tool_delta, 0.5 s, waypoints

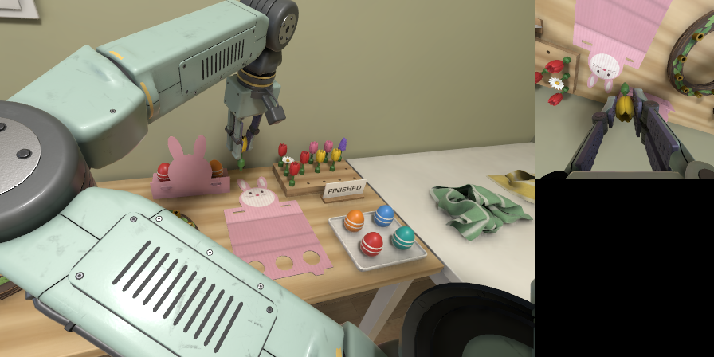R -34 278 509, -15 97 21, -80 1 -60, 24. Camera 455, 4 58 81, 100 -8 0

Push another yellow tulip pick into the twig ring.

R443681534492500477496
